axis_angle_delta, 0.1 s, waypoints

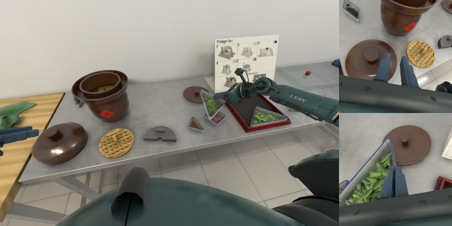R 563 -364 89, 63 44 -64, 57 -82 0, 3. L 422 338 189, 65 -45 -62, -57 -82 0, 21. Base. Camera 108 -18 508, 68 -15 -72, -22 -98 0

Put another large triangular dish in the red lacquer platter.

right position: -2.4 -4.5 0.0; rotation: 0.47 0.07 0.88 0.4; gripper: 0.0
left position: 0.0 0.0 0.0; rotation: -0.44 -0.81 -0.39 0.8
base: 0.0 0.0 0.0
